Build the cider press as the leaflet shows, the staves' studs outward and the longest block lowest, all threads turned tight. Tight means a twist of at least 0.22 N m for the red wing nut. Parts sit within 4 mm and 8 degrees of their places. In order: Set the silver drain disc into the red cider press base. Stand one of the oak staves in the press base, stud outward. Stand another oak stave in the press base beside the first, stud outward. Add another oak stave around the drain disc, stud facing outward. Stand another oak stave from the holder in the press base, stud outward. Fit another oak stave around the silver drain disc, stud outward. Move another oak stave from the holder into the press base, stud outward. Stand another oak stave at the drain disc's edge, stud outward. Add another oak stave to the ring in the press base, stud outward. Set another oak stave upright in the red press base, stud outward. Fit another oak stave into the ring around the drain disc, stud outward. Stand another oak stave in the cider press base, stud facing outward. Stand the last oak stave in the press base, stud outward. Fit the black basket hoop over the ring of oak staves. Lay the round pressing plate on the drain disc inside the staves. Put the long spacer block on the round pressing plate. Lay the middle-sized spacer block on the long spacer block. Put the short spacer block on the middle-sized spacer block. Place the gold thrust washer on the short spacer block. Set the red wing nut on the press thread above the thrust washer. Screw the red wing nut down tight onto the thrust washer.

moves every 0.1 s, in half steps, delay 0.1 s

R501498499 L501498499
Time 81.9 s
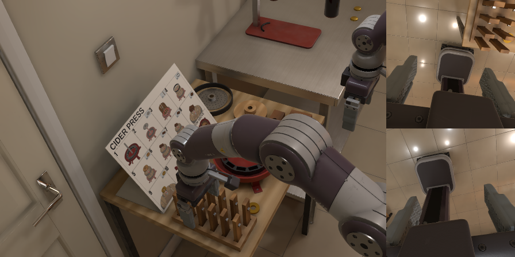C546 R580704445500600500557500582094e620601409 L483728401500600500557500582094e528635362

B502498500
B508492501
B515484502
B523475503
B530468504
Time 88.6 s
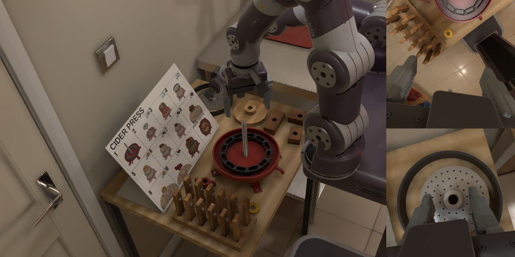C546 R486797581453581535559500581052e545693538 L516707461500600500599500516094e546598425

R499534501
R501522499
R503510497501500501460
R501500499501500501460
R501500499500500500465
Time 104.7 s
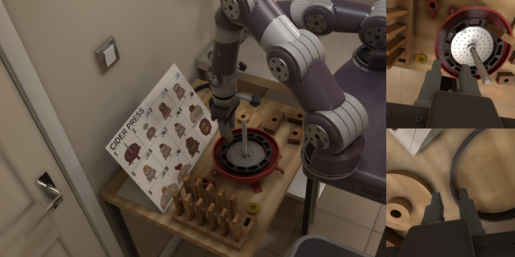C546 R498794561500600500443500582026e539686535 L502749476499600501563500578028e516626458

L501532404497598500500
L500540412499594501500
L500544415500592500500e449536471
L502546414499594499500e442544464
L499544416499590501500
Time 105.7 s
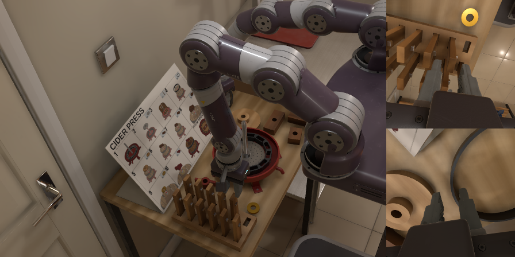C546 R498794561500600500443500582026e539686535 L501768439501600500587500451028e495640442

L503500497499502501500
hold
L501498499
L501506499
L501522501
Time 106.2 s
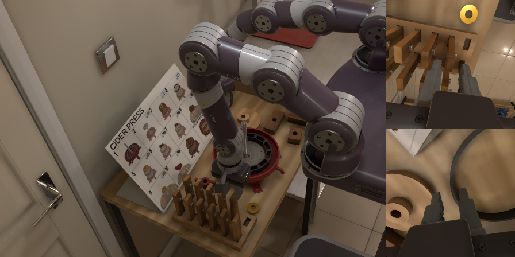C546 R498794561500600500443500582026e539686535 L501769438500600500586500449028e494642441

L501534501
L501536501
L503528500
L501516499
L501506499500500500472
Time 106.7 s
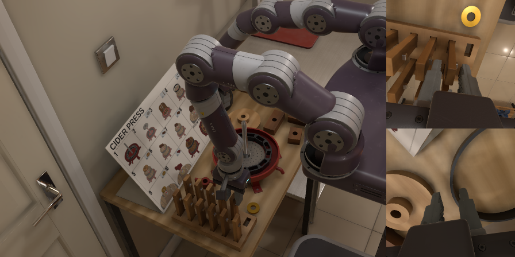C546 R498794561500600500443500582026e539686535 L501777439500600500586500449028e491651443

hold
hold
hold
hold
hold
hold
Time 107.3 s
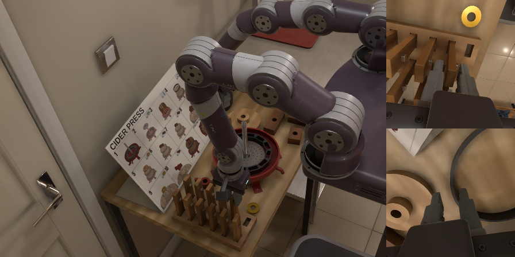C546 R498794561500600500443500582026e539686535 L501777439500600500586500449011e491651443

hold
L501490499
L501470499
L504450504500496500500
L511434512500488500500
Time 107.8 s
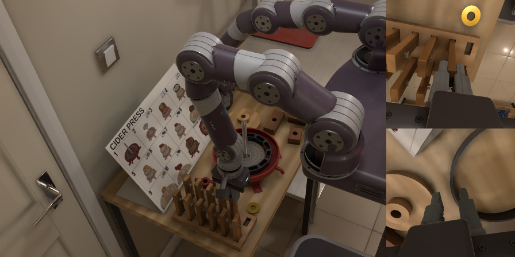C546 R498794561500600500443500582026e539686535 L501771439500600500586500450011e493645442

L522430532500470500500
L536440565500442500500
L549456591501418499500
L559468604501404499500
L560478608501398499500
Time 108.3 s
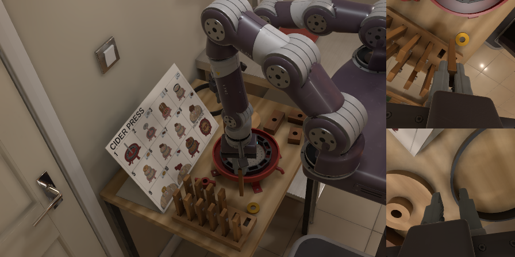C546 R498794561500600500443500582026e539686535 L511757457499600499600501506011e512630457

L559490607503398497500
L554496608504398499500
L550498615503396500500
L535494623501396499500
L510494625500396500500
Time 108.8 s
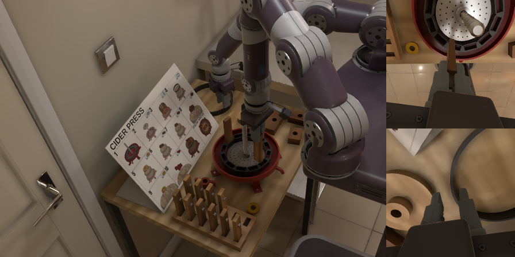C546 R499794561500600500443500582026e539686535 L525757486500600500553500585011e531631473

L486498611501400501500
L462504585503412500500
L448506562503428500500
L449506542503448500500
L458508528501468501500
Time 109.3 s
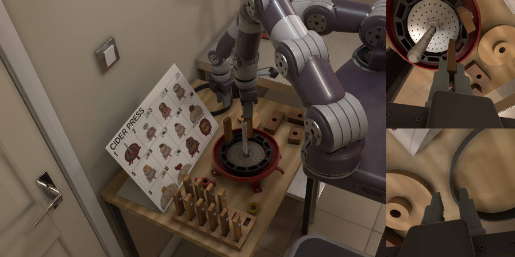C546 R498794561500600500443500582026e539686535 L516758508500600499482501598011e529639477

L465506521501486501500
L474504516
L487502507
hold
hold
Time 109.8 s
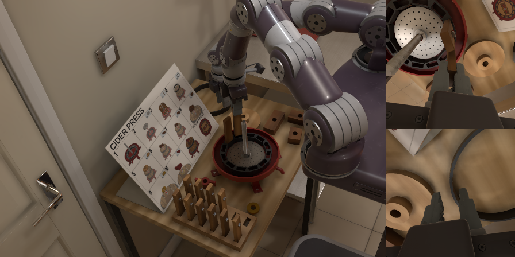C546 R499794561500600500443500582026e539686535 L510759512500600500476500597011e526642478

hold
L502502496
L502506496
L503508497
L503510497
L502510496
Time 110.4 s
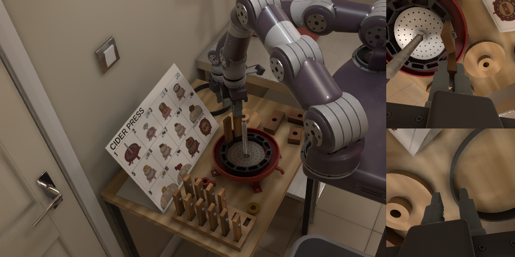C546 R499794561500600500443500582026e539686535 L510761512500600500476500597011e526644479

L500508497
L500508497
L501508499
L501508499
L502508496
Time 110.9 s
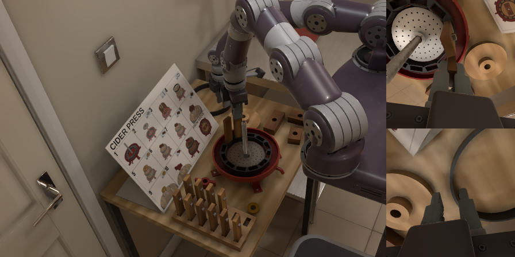C546 R499794561500600500443500582026e539686535 L510763512500600500476500597011e525646479

L502508496
L500508497
hold
L500500497
hold
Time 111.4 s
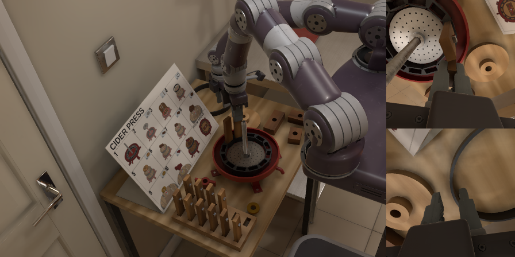C546 R499794561500600500443500582026e539686535 L510766512500600500476500597011e525648480

hold
L503498497500500500517
hold
hold
L500498497
L500492497
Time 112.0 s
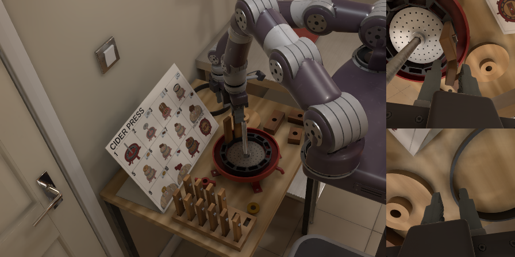C546 R499794561500600500443500582026e539686535 L510766512500600500476500597028e525648480

L500472497
L500450497500508500500
L502432496500528500500
L498430483500554500500
L489444447500578500500
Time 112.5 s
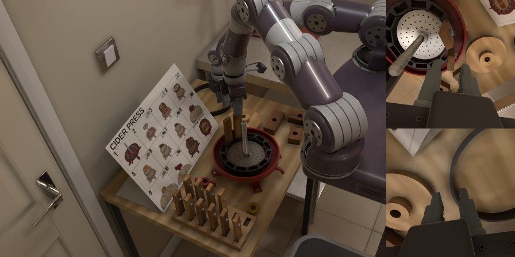C546 R499794561500600499443500582026e539686535 L510753511500600500497500600028e527637475

L479464413500594500500
L473484389497598500500
L469498376497598500500
L470506374497598500500
L472516376499600501500
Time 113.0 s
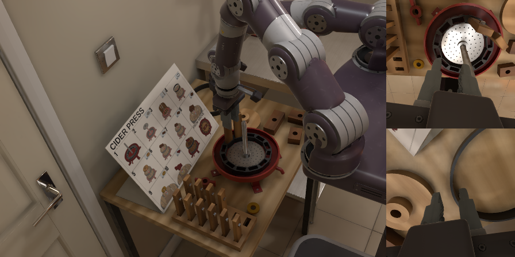C546 R498794561500600500443500582026e539686535 L503749483500600501576499565028e519626462

L472532382499602501500
L473546386499600501500
L474556393499596501500
L478560403499588501500
L483550420499574499500
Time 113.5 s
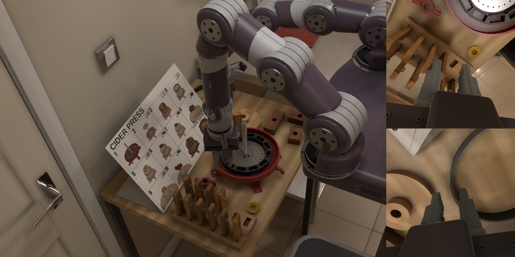C546 R498794561500600500443500582026e539686535 L496762454500600501598500481028e501635449

L484536439499558501500
L487524457499542501500
L494516473499526501500
hold
L500502497
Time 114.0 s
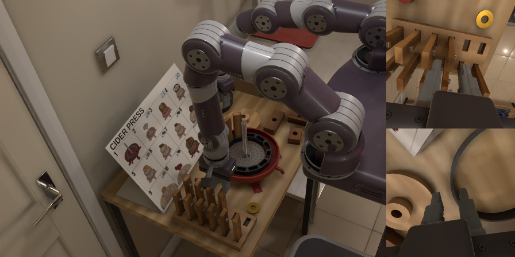C546 R498794561500600500443500582026e539686535 L493768444501600500586500449028e495641441

hold
hold
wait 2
L503498500
hold
L503498500
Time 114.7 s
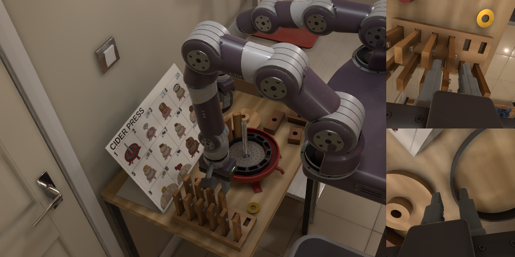C546 R498794561500600500443500582026e539686535 L493768444500600500586500449028e496641442

hold
hold
L501516499
L501532499
Re499504501 L501538499e480540511
L501534499
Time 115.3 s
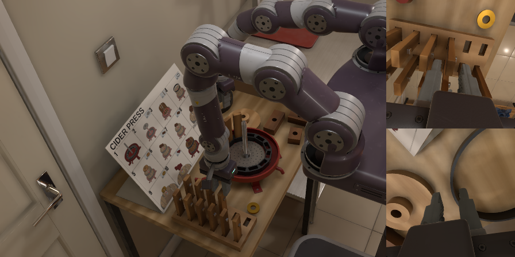C546 R498794561500600500443500582026e539686535 L493773444500600500586500449028e493647443

L501522499
L501510499501500501472
hold
hold
hold
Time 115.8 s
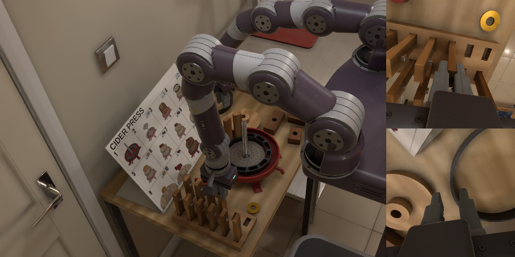C546 R499794561500600500443500582026e539686535 L493777444500600500586500449011e492650443

L503496500
L503478500
L503454500
L511436509500492500500
L523428525500478500500
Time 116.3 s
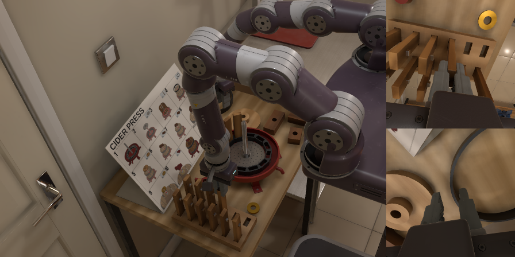C546 R498794561500600500443500582026e539686535 L494769445500600501587501451011e495641443

L545436554499452499500
L567448580499428499500
L580464598501416499500
L584478602501410499500
L581488605503408497500
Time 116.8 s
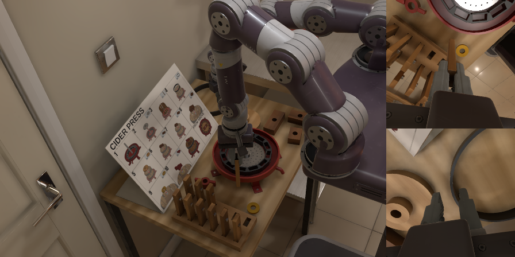C546 R499794561500600500443500582026e539686535 L511757465499600499599501513011e516630460

L575492610503408497500e584502561
L564494618501408499500e577508551
L551494628500402500500
L527496625500406500500
L502504605501422499500
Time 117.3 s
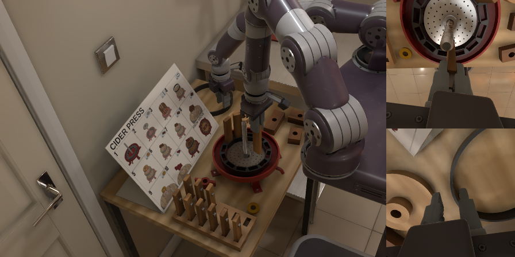C546 R499794561500600500443500582026e539686535 L525757495499600499557502582011e533633474

L484508580504442499500
L477510557503460500500
L479508542503478500500
L483506532
L492502518
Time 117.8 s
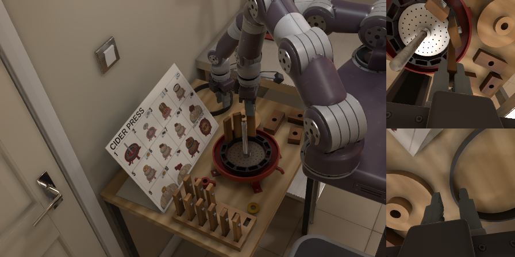C546 R498794561500600500443500582026e539686535 L520759511500600500528500596011e532641479

L497500506
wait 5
L500498497
hold
hold
L502500496
L500504494
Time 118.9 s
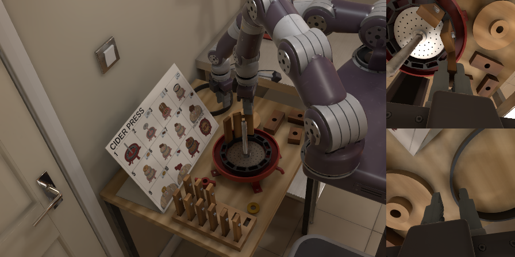C546 R499794561500600500443500582026e539686535 L520759512500600500528500596011e532641479

L500506494
L502508496
L502508496
L500508497
L500508497
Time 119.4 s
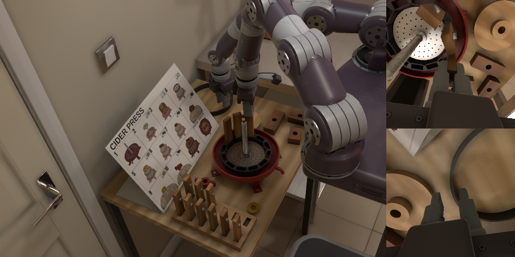C546 R499794561500600500443500582026e539686535 L520762511500600500528500596011e531643480

L502508496
L502508496
L502508496
L500508497
L500508497
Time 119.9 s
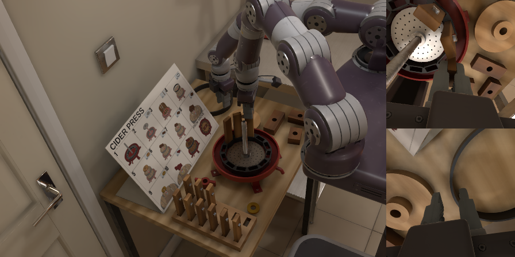C546 R499794561500600500443500582026e539686535 L520764511500600500528500596011e531646480

L500506497
L502502496499500501500
hold
hold
hold
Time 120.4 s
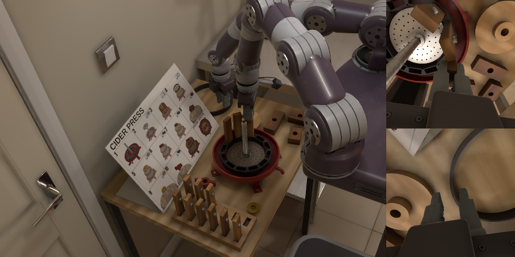C546 R499794561500600499443500582026e539686535 L520766511500600500528500596011e531646481

hold
L500498497500500500517
hold
L500498497
hold
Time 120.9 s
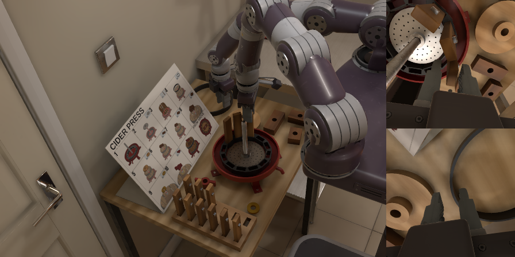C546 R499794561500600500443500582026e539686535 L520766511500600500528500596028e531646481

L500496497
L500478497
L500458497500504500500
L502436496500518500500
L498424489500538500500
